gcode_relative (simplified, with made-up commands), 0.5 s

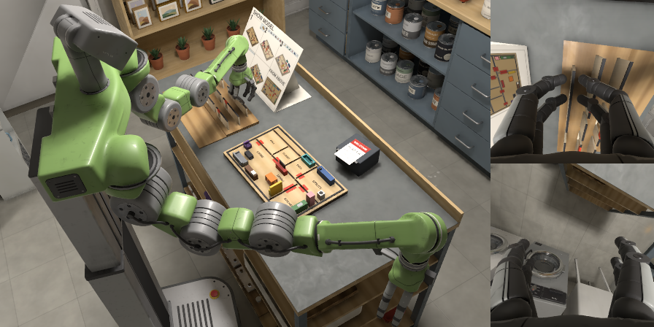R 624 -464 299, 0 0 -100, 76 64 0, 126, tips 18 -74 147, 18 74 147, -18 74 147, -18 -74 147. L 452 608 103, 0 -1 -100, -94 -34 0, 17, tips 18 16 147, 18 -16 146, -18 -16 147, -18 16 147. Base. Camera 244 -926 1353, 8 68 -73, 97 -21 -10

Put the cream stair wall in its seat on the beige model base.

T1 G91 G1 X0.0 Y0.4 Z0.2
T2 G91 G1 X-7.6 Y18.8 Z-16.6 A0.2 B0.1 C-3.7 S17.2
